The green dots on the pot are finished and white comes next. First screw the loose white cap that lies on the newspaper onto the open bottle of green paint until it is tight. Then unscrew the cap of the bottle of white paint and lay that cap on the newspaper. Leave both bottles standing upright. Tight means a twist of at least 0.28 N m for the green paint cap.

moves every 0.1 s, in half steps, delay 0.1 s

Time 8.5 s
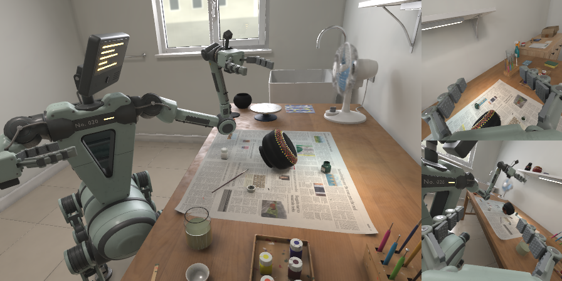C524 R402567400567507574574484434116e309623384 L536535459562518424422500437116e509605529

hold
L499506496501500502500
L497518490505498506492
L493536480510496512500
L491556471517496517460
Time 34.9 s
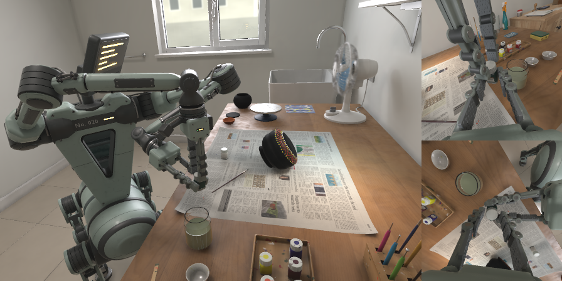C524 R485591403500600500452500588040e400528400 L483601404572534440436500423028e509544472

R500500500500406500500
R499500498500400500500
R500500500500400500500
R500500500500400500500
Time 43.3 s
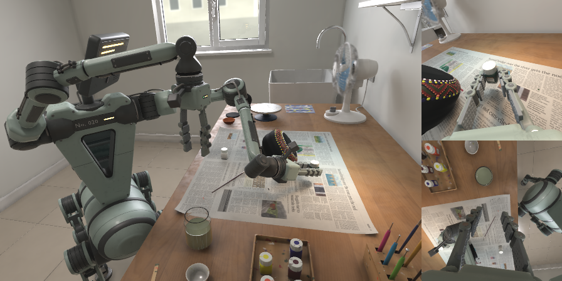C524 R485572403500600500418500557046e401526404 L578618439584534541544501410028e518560491

L571518560499472498500
L555522547500478500500
L537526532500484500500e496516480
L519524513
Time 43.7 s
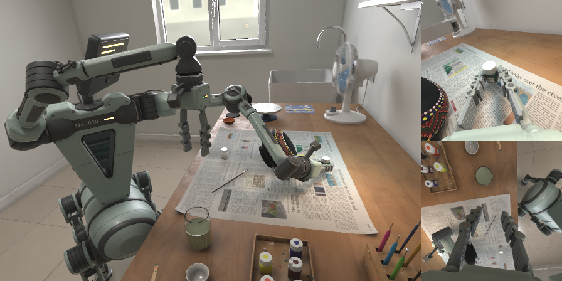C524 R485572403500600500418500557046e401526404 L594623453572534560564500423028e518566488

L505520503
L499514498
L497506497500500500522
L499502498
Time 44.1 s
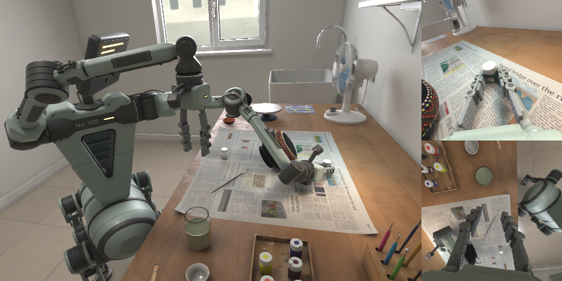C524 R485572403500600500418500557046e401526404 L596627454572534561565500424028e518568485

hold
hold
hold
hold
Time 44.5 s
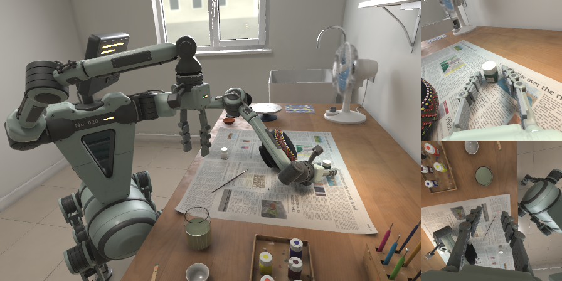C524 R485572403500600500418500557046e401526404 L596627454571534561565500424050e518568485

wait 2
R498504504502494499500 L495496494
R496508511502488496500 L487488487
R491512518502480490500 L475478477
R488516526503474487500e460484468 L466470471501500502500
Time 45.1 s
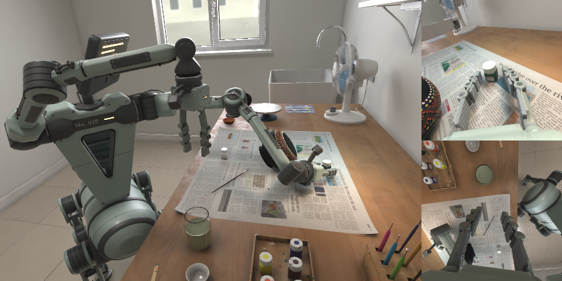C524 R485573404501600500416501554046e400525402 L594626453571534561565500424050e518567485

R486520530504470486500e459488467 L458466462502504506500
R487522532504466486500 L454468458505510512500
R489522530503466485500 L451472455509516516500
R489522530503466485500 L450474453510522521500
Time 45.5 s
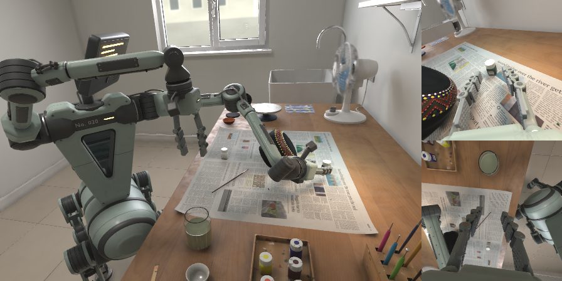C524 R482578411511599504406509533046e391523395 L585619445572536559562504422050e517563483

R490522532503466485500 L451478460508524525500
R490522532503468485500 L453482466505526525500
R490520532500468484500 L457484474504528523500
R492522531500466484500 L458484478502530522500e501474536
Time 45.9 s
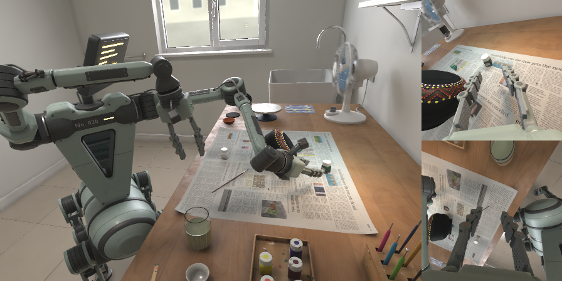C524 R480583418521597509403521509046e385525388 L574614436575546547544518412050e517558486

R494522531500466484500 L460486487501530520500
R494520531499468483507 L461490491503530519497
R496520532499468483500 L462490492501532517500
R496520529499468483512 L465490496501532517500
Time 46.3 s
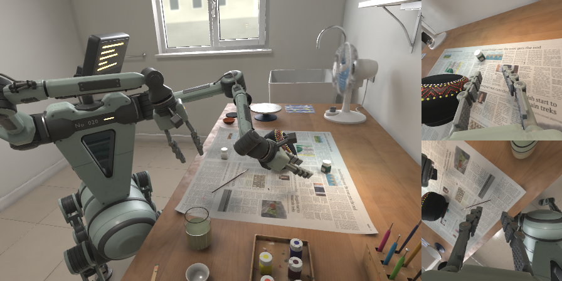C524 R478587425531594515407533484046e381529383 L565611432577557530519525405050e518553496

R496520529499468483500 L466490500502532514500
R497520531497470481500 L466492503502534512500
R497520531497470481500 L467492504502534512500
R500520531496468483500 L468494509503534510500
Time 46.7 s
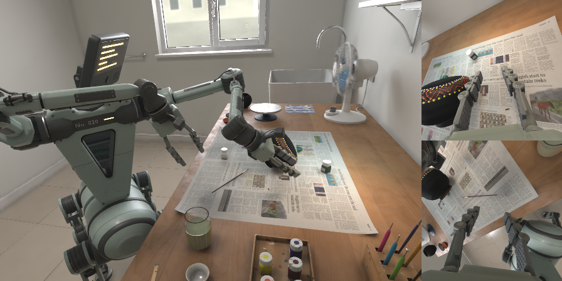C524 R477591430538590521417543464058e378534378 L558609432576564514495527404047e518553508

R502520530495468481500 L468494511504536507500
R502520530496470480500 L469494513504536507500
R502518530496470480500 L468494514505534506500
R502520530495470481500 L467496517505534506500
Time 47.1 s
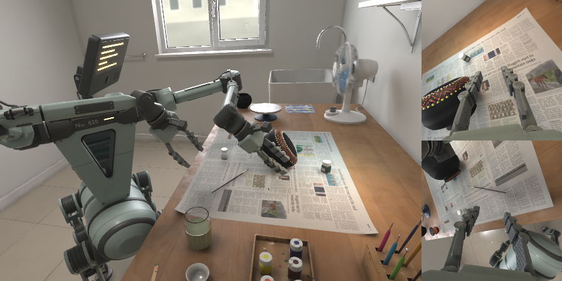C524 R477596438546584528438553442058e378540375 L550607434572569492464528411047e517558523

R503520529493472480500 L470496520505536503500
R504520530495472478500 L470496523507536502500
R504518530494472477500 L470496523507536502500
R506518529494472477500 L471498524507536502500
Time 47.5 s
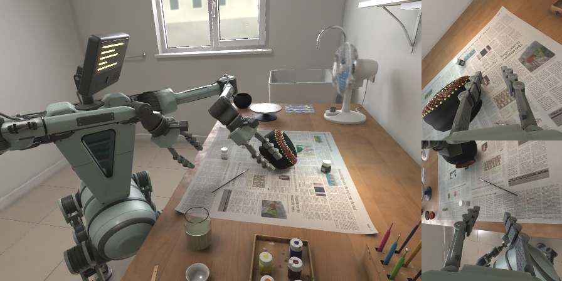C524 R478600445552578536462558428058e378547373 L542606438566572477440530426047e513565537

R506518529494472477500 L471498527508536501500
R506518529492472478500 L469498529510534499500
R509516529492472478500 L470498533511534501500e468550545
R510518531494474477500 L471498534513534500500
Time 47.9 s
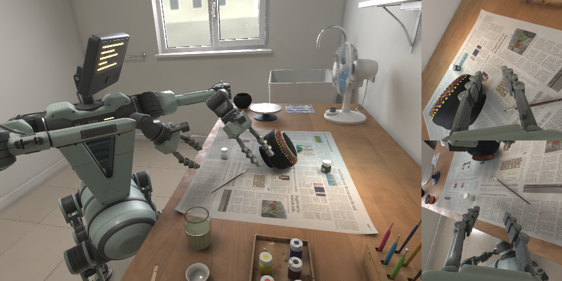C524 R480604452556570543489558419058e380554371 L535605444557574464422534447047e507575550

R510518531492474475500 L471500534513534500500
R509518529492474475500 L471502534516534500500
R512516529492476475500 L473500536516534500500
R513516528494476474500 L472500539516534500500
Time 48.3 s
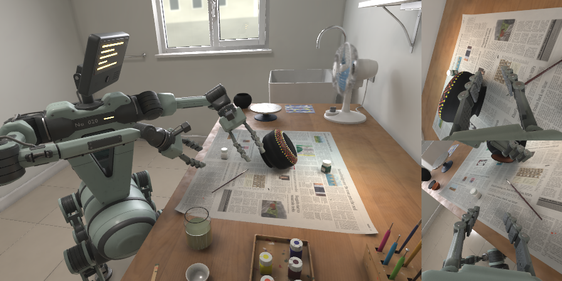C524 R482608458559564550513554417058e382561371 L530605451548577458413538469047e500586558

R513516528492476472500 L474500540517532501500e477532519
R513516528491476474500 L474502540517532501500e481526511
R516516528491476474500e516530510 L474502540520532502500e485518510
R518516527492478472500 L474502543521532503500e488512507
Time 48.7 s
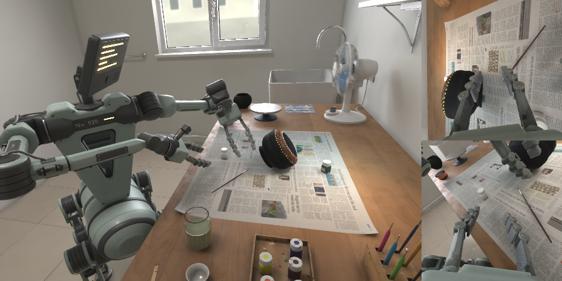C524 R485612465560554559542541419058e385570372 L523605461536583457409540501047e494593563

R518516527492478472500 L476502543521530503500
R516516528491478471500 L476502543521530503500
R519514529491480471500 L476502543522530505500
R519514529491480471500 L478502545524528506500e498478507
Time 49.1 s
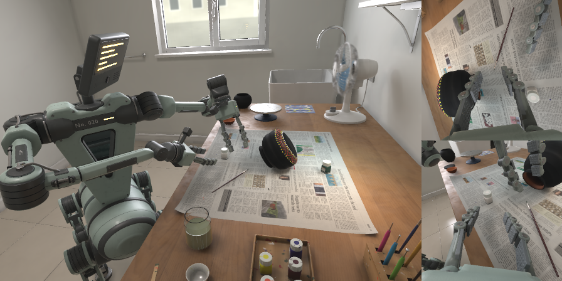C524 R489615471560545566563525426058e388579374 L517605471525589462411537529047e491595565

R520514527492480472500 L478502545526526507500e499464514
R520514527494482474500 L478502545528526508500e500460516
R519514526493488480500 L479504544526526509500e499456511
R516512523497492487500 L482504544526526509500e501460507
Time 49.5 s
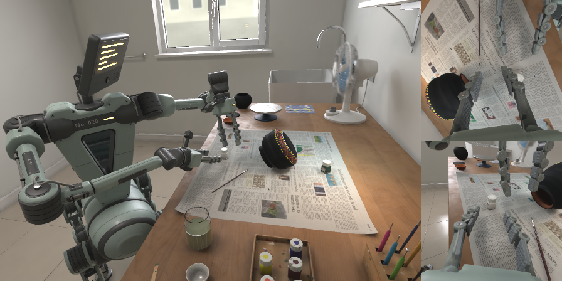C524 R493619477558536573576506436058e391594379 L512605481514596475419525552047e489590568

R513506515498496494500 L480502545526524509500e501464507
R508506506 L481502542525522511500e501468504
R504502505 L486500533521518509500e504472499
L490500522516512507500e507480496
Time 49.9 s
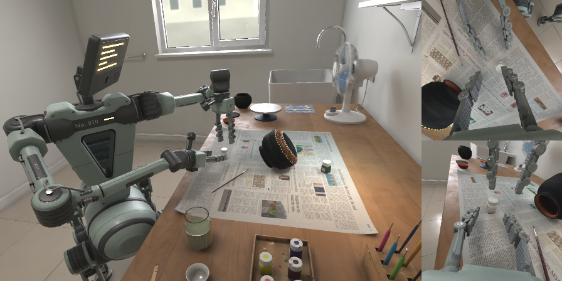C524 R496620481557534574579500439058e394598383 L508606489505599490428510568047e489582570

L495502512509506505500e503488500
L498502504e500490500
Le498492501
hold
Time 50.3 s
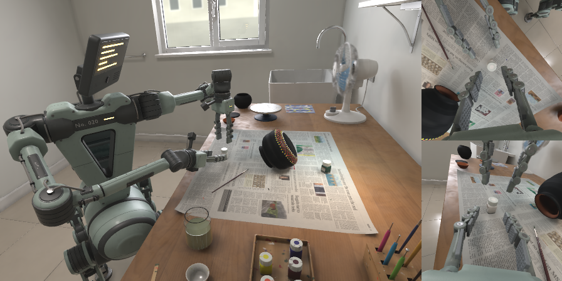C524 R496621481558535574579500439058e394598383 L506606494500600500433500574047e489579570

hold
hold
R504504507502500499489 L500508500500500500493
R511510517502500499486 L500518500e491496511
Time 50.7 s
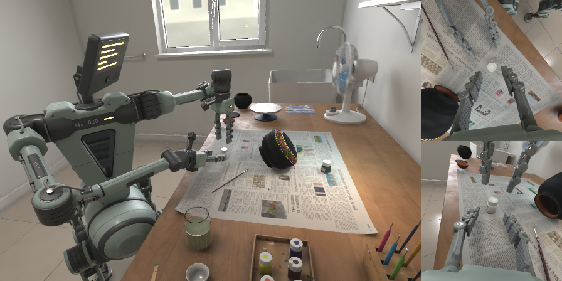C524 R496621481558535574579500439058e394598383 L506606494500600500433500574047e489578570

R522518529500500500500 L500530500e484488516
R529520538 L500538500e481482518
R528520537 L500536500e483480514
R523516530 L500528500e488486510
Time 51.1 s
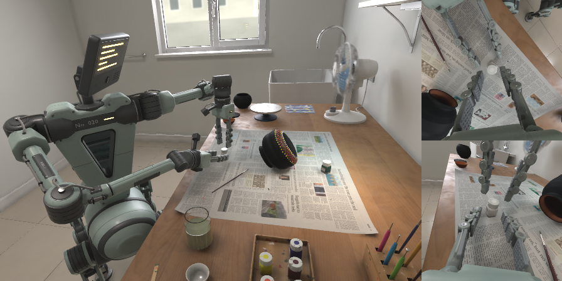C524 R500623486558534574579500439049e399600388 L506611493499600500433499575040e487576572

R515510518 L500516500499500498500e489486509
R508506509 L501508502e491488508
L500502500
R501500502
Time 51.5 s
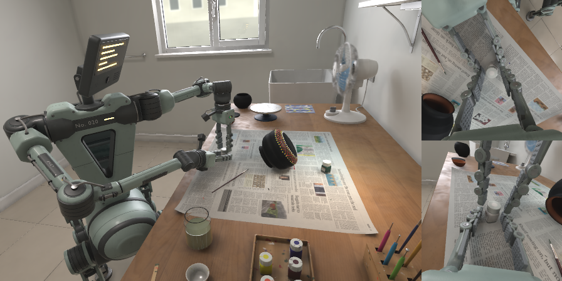C524 R504626492558534574579500439044e403602393 L506617494500600500433500575040e484573574

hold
R500500500500500500470 L500500500500500500476
hold
L500502500
hold
